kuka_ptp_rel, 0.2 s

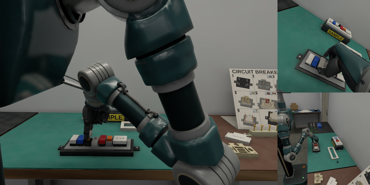R joints 5 27 -40 138 3 -91 53, 368 -25 59, -1 18 -98, 100 1 0, 22, tips 15 21 125, 15 71 125, 6 45 63, -10 42 56, -22 42 51. Torso joints 724. Base. Camera -224 -176 309, 98 -1 -19, -1 -100 2

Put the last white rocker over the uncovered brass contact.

PTP_REL {A1 -0.21, A2 0.17, A3 0.05, A4 -0.10, A5 -0.03, A6 0.33, A7 0.02}
GRIP(6.6)
